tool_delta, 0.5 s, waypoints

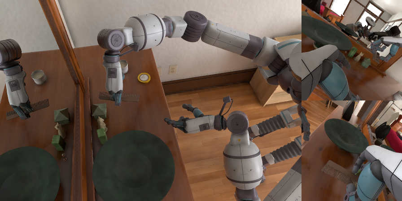R -138 832 585, 0 100 0, -5 0 -100, 19, tips 25 30 134, 26 84 136, 8 56 79. L 114 873 527, -59 42 69, 76 0 65, 59, tips 21 -4 153, 21 -112 155, 9 -54 92. Camera 983, 0 83 56, 100 0 0

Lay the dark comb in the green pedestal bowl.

R550683503500500500484t501511496i502488495m500500500 L500500500500500500499i499500500m500500500
